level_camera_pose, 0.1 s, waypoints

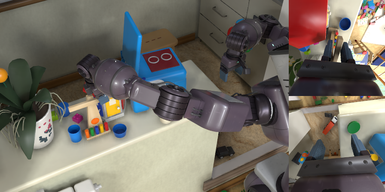R 338 1059 1204, 0 100 0, -86 0 -52, 75. L -205 991 1010, 15 99 7, 44 0 -90, 26. Camera 2064, -3 70 71, 100 4 0
R584765551500600500414500448075 L449748502515599507544500410026

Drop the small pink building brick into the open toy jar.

L449748503514599507545500410000
